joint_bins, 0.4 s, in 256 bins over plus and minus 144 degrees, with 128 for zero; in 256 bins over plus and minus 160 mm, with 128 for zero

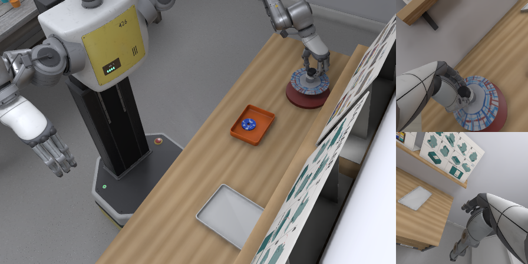R joints 57 116 -27 109 -71 77 -157, 444 -409 496, 0 0 -100, 100 0 0, 104, tips 9 -10 133, 25 112 135, 7 113 135, -11 113 131. L joints 31 96 -55 110 65 -31 36, 575 543 125, 0 0 -100, -100 9 0, 26, tips 15 -31 134, 25 -73 135, 6 -72 135, -11 -66 132. Torso joints 728. Base. Camera 1070 -522 1187, -46 41 -78, 73 68 -7

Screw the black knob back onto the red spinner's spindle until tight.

128 128 128 128 128 128 128 255 128 128 128 128 128 128 128 128 128 128 128 128 132 124 133 116 168 117 69 27 127 131 129 129 126 129 128 127 129 128 128 128 128 128 128 128
